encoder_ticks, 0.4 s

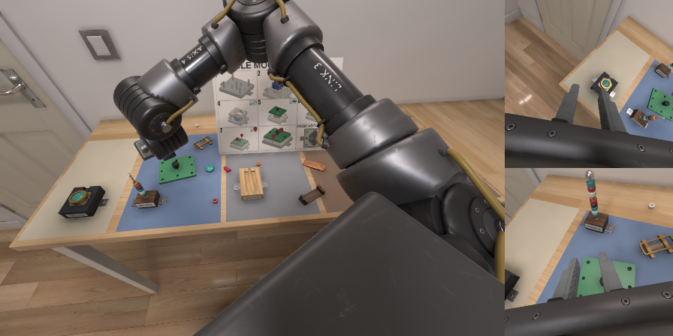R joints 113 7 -117 109 -67 -34 8, 624 -71 104, 75 3 -66, 5 -100 1, 29. L joints 143 39 -117 134 -69 -8 1, 523 259 257, 69 0 -73, 0 -100 0, 30. Torso joints 656. Base. Head -35 48. Camera 115 -46 490, 54 -38 -75, -58 -82 0
3337,2131,718,3286,1285,1664,2139,29,3680,2496,719,3570,1257,1956,2061,30,656,0,0,2048,1645,2598

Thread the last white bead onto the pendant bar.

3280,2137,678,3057,1264,1716,2124,29,3680,2497,719,3570,1257,1957,2061,30,656,0,0,2048,1645,2598
